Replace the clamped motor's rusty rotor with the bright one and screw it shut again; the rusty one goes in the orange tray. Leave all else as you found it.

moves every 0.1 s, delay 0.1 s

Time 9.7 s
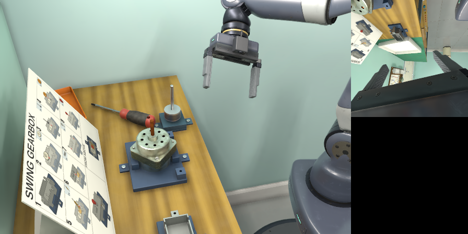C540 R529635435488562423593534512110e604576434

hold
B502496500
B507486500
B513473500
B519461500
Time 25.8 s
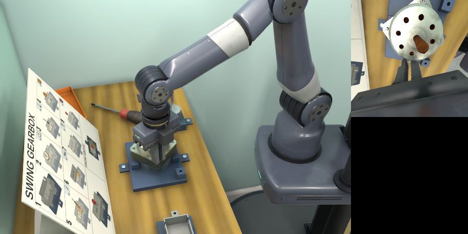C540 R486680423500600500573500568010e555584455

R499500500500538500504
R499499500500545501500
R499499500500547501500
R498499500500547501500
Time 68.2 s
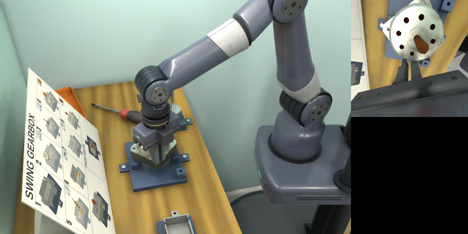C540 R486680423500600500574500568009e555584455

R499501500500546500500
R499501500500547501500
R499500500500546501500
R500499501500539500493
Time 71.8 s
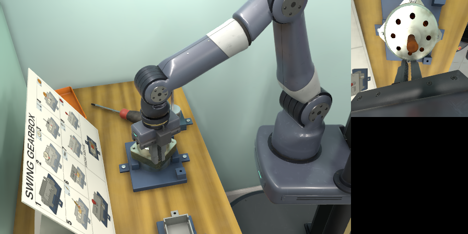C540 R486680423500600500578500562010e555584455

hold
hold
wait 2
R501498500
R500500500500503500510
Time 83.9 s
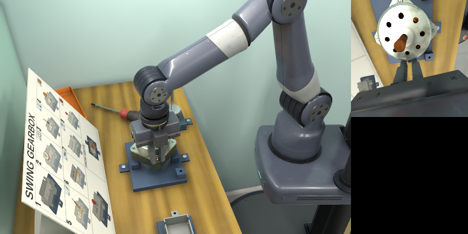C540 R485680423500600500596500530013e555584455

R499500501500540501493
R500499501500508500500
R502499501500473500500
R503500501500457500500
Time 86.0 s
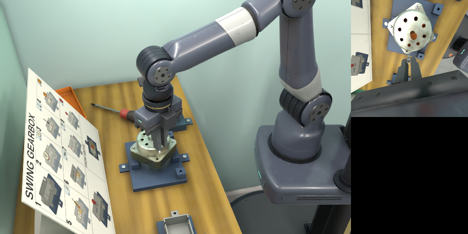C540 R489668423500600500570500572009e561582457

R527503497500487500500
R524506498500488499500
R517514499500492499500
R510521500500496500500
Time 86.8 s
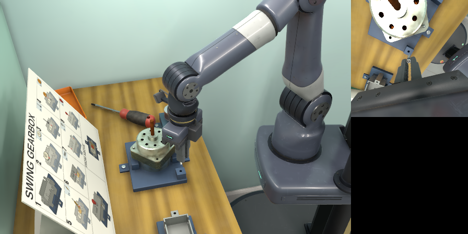C540 R502678422500600500552500585009e567580458

hold
hold
hold
R501501501
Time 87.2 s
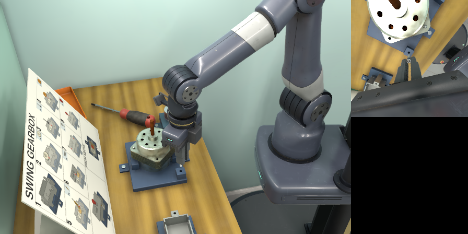C540 R502679422500600500552500585009e567580458

R500504501
R500505501
R500505501
R501505501
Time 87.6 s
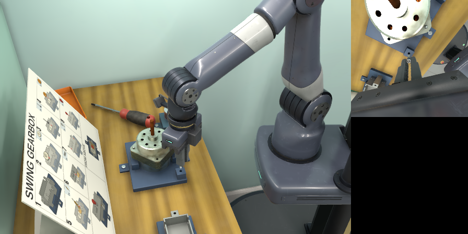C540 R502681422500600500552500585009e566580458

R501505500
R500505500
R500505501
R500505501
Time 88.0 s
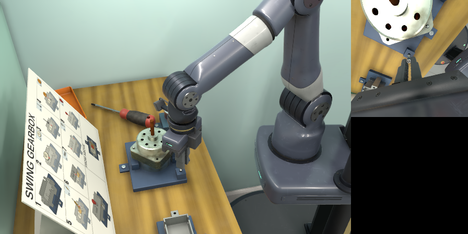C540 R502683422500600500552500585009e565580457

R501506501
R501506501
R500505501
R500505501
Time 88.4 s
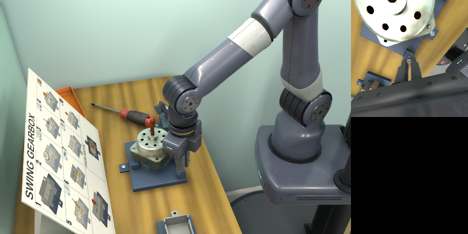C540 R502686422500600500552500585009e564581457

R501505501
R501504500
R500503500
R500503501
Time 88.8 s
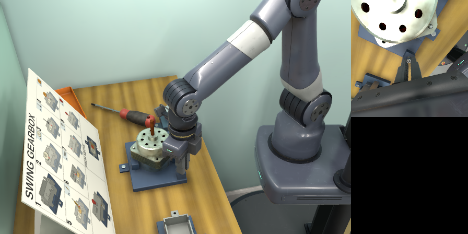C540 R502688422500600500552500585009e563581456

R500502501
R501502501
R500499501
hold
hold
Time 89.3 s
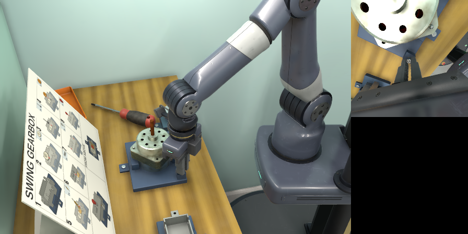C540 R501688422500600500552500585009e563581456

R501500501
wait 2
R501500500500500500510
R500500500500500500507
hold
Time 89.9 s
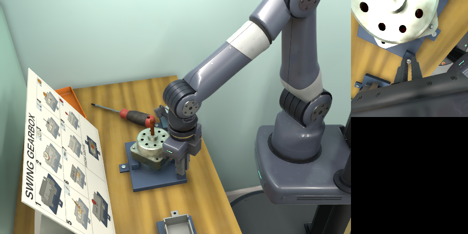C540 R502688422500600500552500585016e563581456

R500499501
R501494502
R501485502500499500500
R501480505500496500510
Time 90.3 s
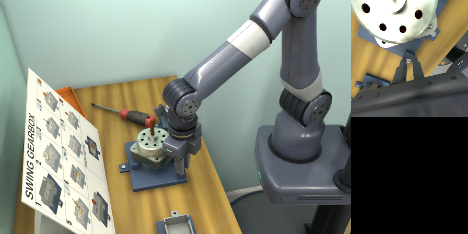C540 R502687422500600501552499585016e563581456

R501482509500492500500
R501485514500488500500
R500487518499484500500
R500489520500482500500
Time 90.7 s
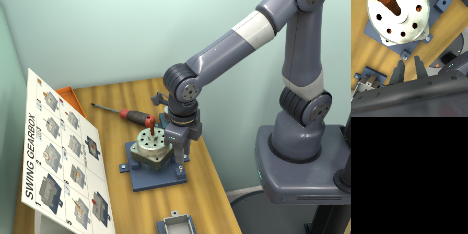C540 R502679426500600500539500592026e567580459

R500491519500482500500
R500492516500482500500
R499493515500482500500
R497494515500481499500
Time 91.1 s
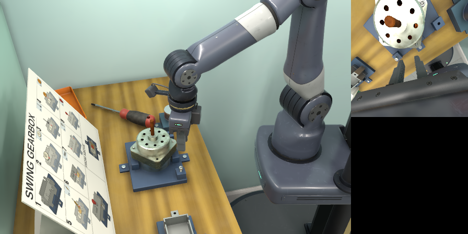C540 R501676434499600500513500599026e571578463

R497496515500482499500
R496497514500482500500
R497497512500482500500
R496497512500482500500
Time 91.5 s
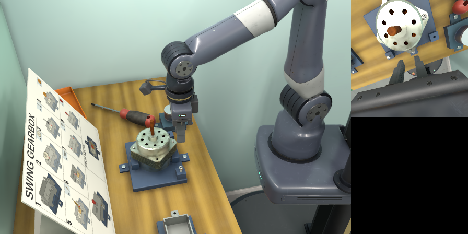C540 R500674440500600500485500599026e572578464

R496497512500482500500
R496498512500481500500
R496499511500481500500
R495499511500482500500
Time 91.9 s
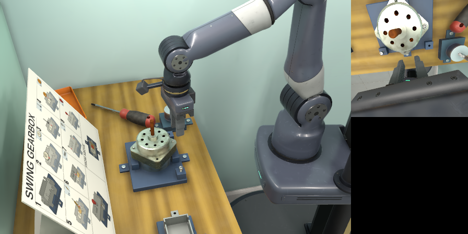C540 R498673445500600500458500591026e572578465

R494499510500482500500
R494499509500482500500
R494499508500482500500
R493499507500482500500
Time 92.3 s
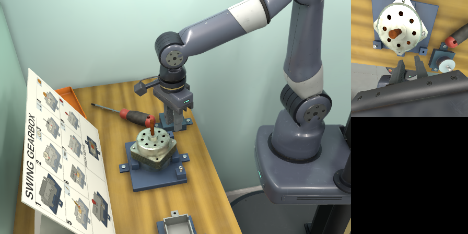C540 R495673449500600500435500576026e570578466

R493500507500482500500
R492500506500482500500
R492500505500482500500
R491501504500481500500
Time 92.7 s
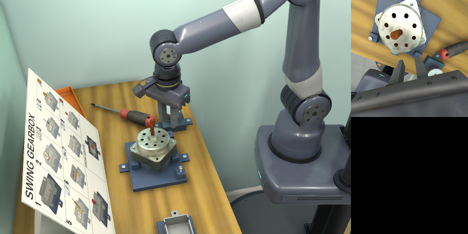C540 R492673451500600500417500555026e568579466

R491501504500482500500
R490500504500482500500
R490501503500482500500
R490502502500482500500
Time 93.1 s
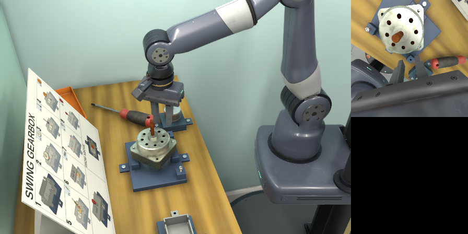C540 R487673453500600500405500530026e564580466

R490501502500482501500
R490501502500482500500
R489501502500482500500
R490503501500482500500
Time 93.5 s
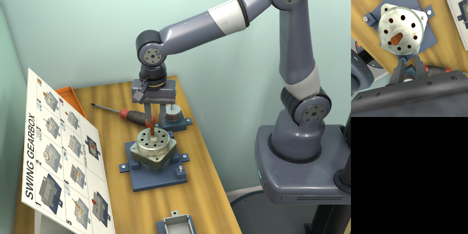C540 R483674453500600500400500503026e560581466

R491504500499483500500
R493506499499486500500
R495508498500490500500
R498507498500495501500
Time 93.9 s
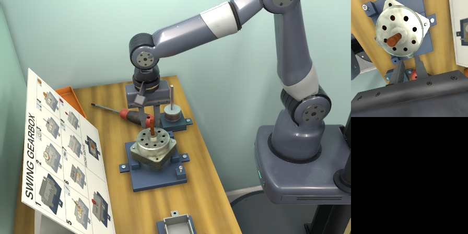C540 R479677453500600500402500480026e555583465

R500503499500498501500
hold
hold
hold
R500500501500500500489
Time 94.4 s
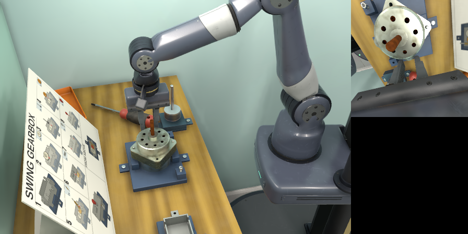C540 R478678452500600500403500477026e554583465

R500502500
R501504500
R501505500
R501504501
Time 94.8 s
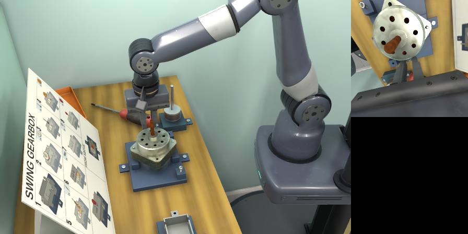C540 R478679452500600500403500477015e554584465

R501503501
R501503501
R500503500
R501499500
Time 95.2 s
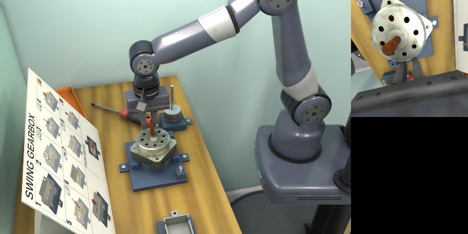C540 R478680452500600500403500477015e553584465

hold
hold
R500500501
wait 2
R500499501500500500485
R500499501500498500500
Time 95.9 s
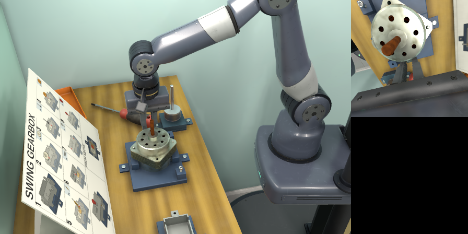C540 R478680452500600500403500477015e553584465

R500499501500486500500
R499499500500473500500
R499499500500466500500
R500499500500470500510
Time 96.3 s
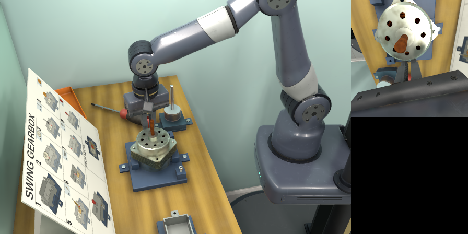C540 R478680452500600500412500452009e553584465

R501499501500499500504
R502499501500530500500
R503499501500545500500
R503500501500547501500
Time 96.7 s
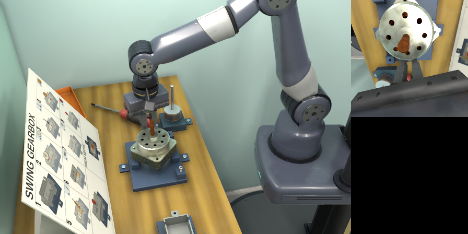C540 R478680452500600500408500462013e553584465

R503500501500547501500
R502500501500540500493
R501499501500508500500
R499499501500474500500
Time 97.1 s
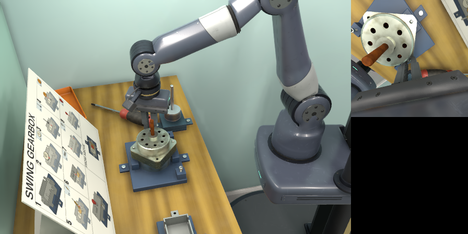C540 R479680452500600500402500520010e554584465

R498499500500457500500
R498499500500453500497
R499499500499454499497
R499499500499459499510
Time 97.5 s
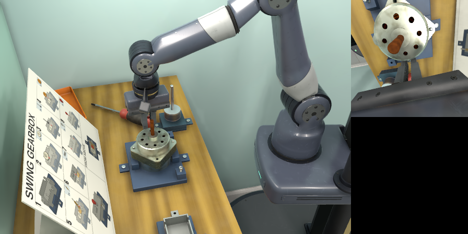C540 R478680452500600500409500459010e553584465

R501499501500492500504
R502499501501527501500
R503500501500544500500
R503500501500547500500
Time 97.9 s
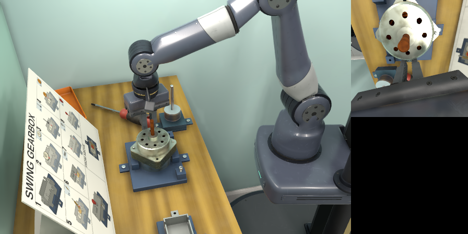C540 R478680452500600500408500462014e553584465

R503500501500547500500
R502499500500541500493
R501499501500508500500
R499499501500473500500
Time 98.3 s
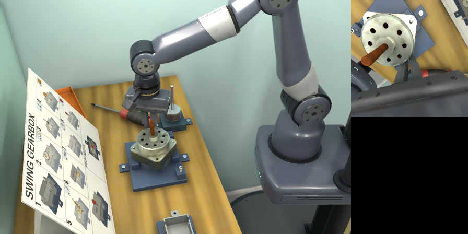C540 R479680452500600500402500521010e554584465

R498499500500456500500
R498499500500453500497
R498499500500453500497
R499499500499460500504
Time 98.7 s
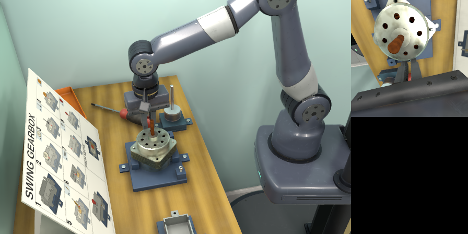C540 R478680452500600500409500459010e553584465

R501499500500492500500
R502499501500527500500
R503500501500543501500
R503500502500547501500
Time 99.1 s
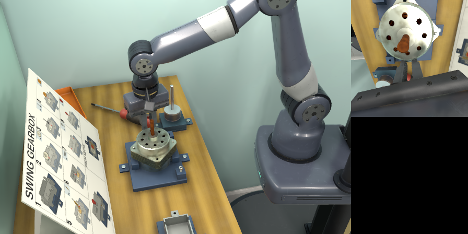C540 R478680452500600500407500462014e553584465

R503499501500546500500
R502500500500540500493
R500500500500507500500
R499500501500473500500
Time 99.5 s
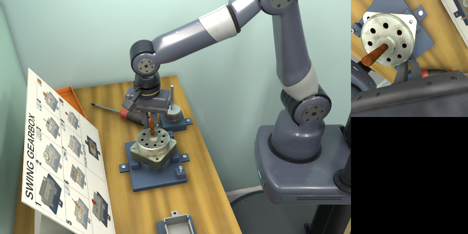C540 R479680452500600500402500521010e554583465

R498500501500456500500
R498500500500453500497
R499500500500453500497
R499500500500460499510
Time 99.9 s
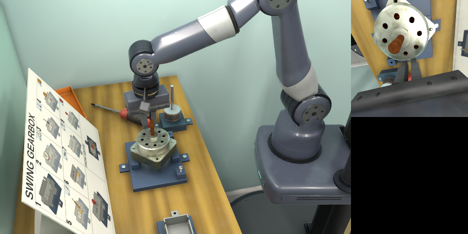C540 R478680452500600500409500459010e553584465

R501500501500492499504
R502500501500526500500
R503499501500543501500
R503499501500547501500
